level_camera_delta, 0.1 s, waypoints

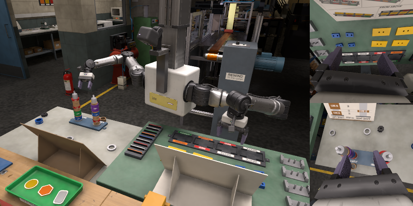R -494 572 1415, -8 71 -70, -99 -1 11, 60. L 347 541 780, 0 100 0, -80 0 60, 94. Base. Camera 865, 1 44 90, 100 -2 0

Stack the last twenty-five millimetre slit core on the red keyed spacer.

R529548508500501500500 L500500500500499500500 B501500500
